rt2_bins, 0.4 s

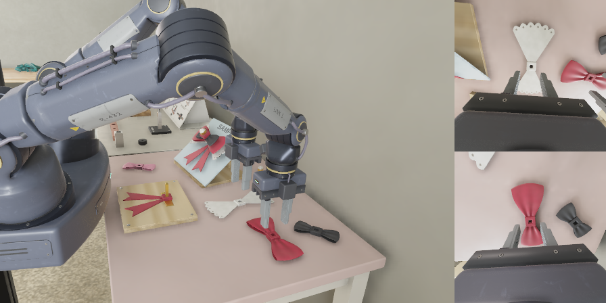R 564 -134 53, 0 0 -100, 98 19 0, 42. L 521 37 69, -1 0 -100, 33 -94 -1, 42. Base. Camera 310 -743 467, 20 91 -36, 98 -19 5

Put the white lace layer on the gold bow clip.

0 128 128 128 128 128 128 157 131 125 117 126 128 131 158 128 128 128
